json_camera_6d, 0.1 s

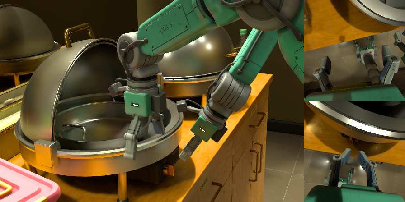R 92 138 1110, -44 73 52, 44 -33 84, 21. L -13 98 925, 4 94 34, 46 -32 83, 116. Camera 619, -4 -94 -34
{"right": {"position": [0.092, 0.138, 1.110], "rotation": [-0.784, -0.595, 0.178, 0.438, -0.327, 0.838], "gripper": 0.021}, "left": {"position": [-0.013, 0.098, 0.925], "rotation": [-0.885, -0.121, 0.449, 0.463, -0.321, 0.826], "gripper": 0.116}}

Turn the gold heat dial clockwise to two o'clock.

{"right": {"position": [0.086, 0.144, 1.109], "rotation": [-0.780, -0.604, 0.165, 0.430, -0.325, 0.842], "gripper": 0.021}, "left": {"position": [-0.012, 0.098, 0.925], "rotation": [-0.885, -0.122, 0.449, 0.463, -0.321, 0.826], "gripper": 0.116}}
